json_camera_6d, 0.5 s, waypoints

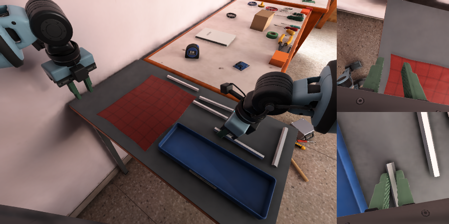R 176 65 503, -21 50 84, 64 -58 50, 13. L -266 -65 487, -11 58 81, 62 -60 51, 31. Base. Head 8 50. Camera 442, 0 -64 -77
{"right": {"position": [0.176, 0.065, 0.503], "rotation": [-0.736, -0.647, 0.200, 0.643, -0.577, 0.504], "gripper": 0.013}, "left": {"position": [-0.266, -0.065, 0.487], "rotation": [-0.780, -0.554, 0.291, 0.616, -0.600, 0.511], "gripper": 0.031}, "base": [0.000, 0.000, 0.000], "head": [0.143, 0.874]}

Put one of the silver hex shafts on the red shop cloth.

{"right": {"position": [0.127, 0.016, 0.477], "rotation": [-0.736, -0.646, 0.204, 0.645, -0.576, 0.502], "gripper": 0.007}, "left": {"position": [-0.266, -0.065, 0.487], "rotation": [-0.784, -0.551, 0.286, 0.611, -0.603, 0.513], "gripper": 0.031}, "base": [0.000, 0.000, 0.000], "head": [0.142, 0.878]}
